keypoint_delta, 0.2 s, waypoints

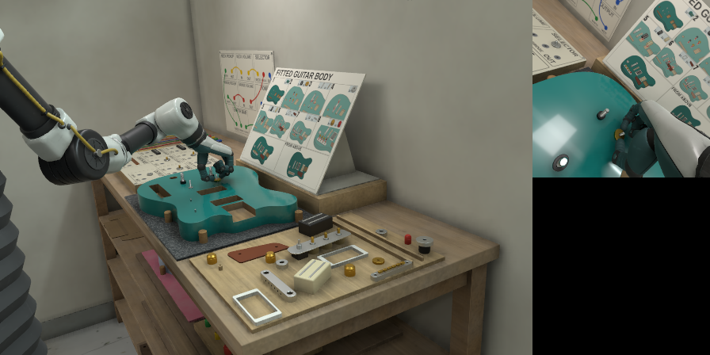R -157 379 1212, 0 100 1, 79 -1 62, 7, tips 16 32 107, 19 63 108, 7 44 72, -10 42 64, -22 41 58. Base. Camera 1272, -2 30 95, 100 7 0

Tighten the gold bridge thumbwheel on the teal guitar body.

R500500500503501504496501498t503498499i499500499m500500499l500500500 B500500500
